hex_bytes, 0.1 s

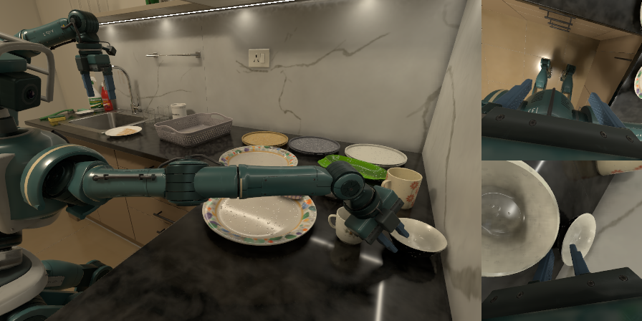R 336 381 429, 68 73 3, 67 -64 37, 31. L -465 117 836, 0 100 0, 86 0 -52, 110. Camera 424, -1 40 92, 100 2 0

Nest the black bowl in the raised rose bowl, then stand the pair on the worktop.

80C7F680E800800800B70800800800800800800000
